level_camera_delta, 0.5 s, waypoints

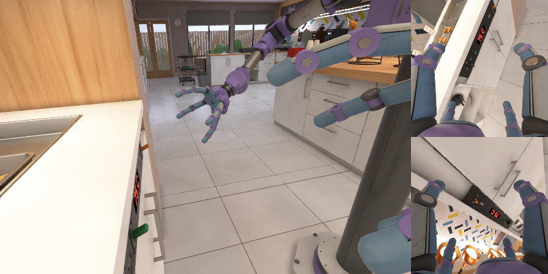R -58 256 754, -72 39 -58, 57 -14 -81, 195, tips 0 -110 179, 109 0 179, 0 109 179, -109 0 179. L 142 111 187, -73 63 28, 32 -4 95, 195, tips 0 110 179, 110 0 179, 0 -110 179, -110 0 179. Camera 1144, -1 41 91, 100 4 0

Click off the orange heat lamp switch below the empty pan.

R479569426528534472500i500500500r500500500 L500500500
